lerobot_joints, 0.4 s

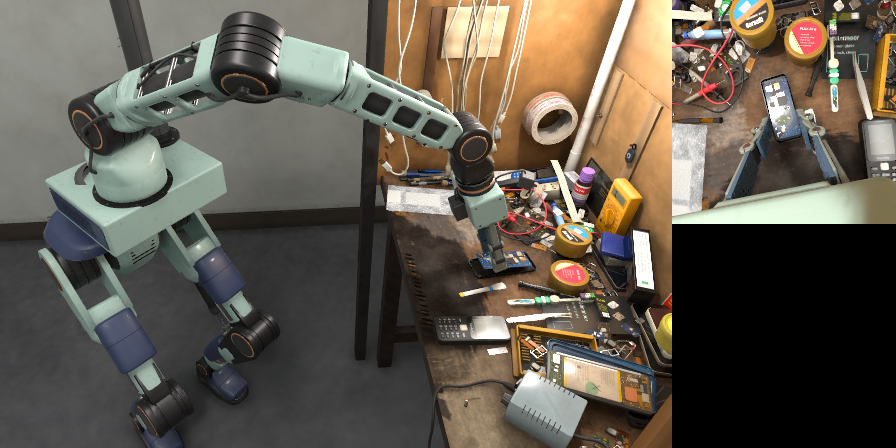R joints -8 58 40 74 140 -40 3, 618 382 46, 23 27 -93, 77 -64 0, 43. Torso joints 269. Camera 859 -366 727, -50 58 -64, 76 65 0
{"j1.pos": -7.8, "j2.pos": 57.8, "j3.pos": 39.7, "j4.pos": 74.5, "j5.pos": 140.4, "j6.pos": -40.0, "j7.pos": 2.9, "grip.pos": 31, "t1.pos": 269.4}

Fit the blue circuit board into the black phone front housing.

{"j1.pos": -8.3, "j2.pos": 58.5, "j3.pos": 39.5, "j4.pos": 73.9, "j5.pos": 140.3, "j6.pos": -40.2, "j7.pos": 3.1, "grip.pos": 23, "t1.pos": 269.4}
